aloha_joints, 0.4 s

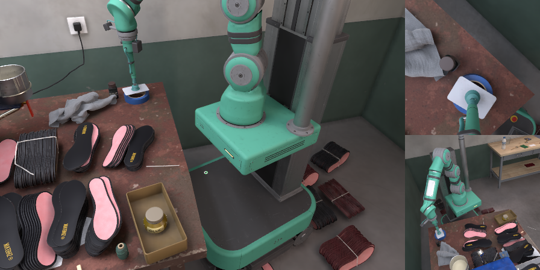R joints 52 9 8 118 -14 52 -14, 318 -333 36, 0 0 -100, -79 -61 0, 0. Torso joints 331. Camera 633 675 637, -41 -66 -63, -86 52 1
[0.910, 0.149, 0.148, 2.067, -0.240, 0.908, -0.237, 0.00, 0.331]

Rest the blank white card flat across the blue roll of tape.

[0.909, 0.168, 0.172, 2.072, -0.224, 0.852, -0.220, 1.00, 0.331]
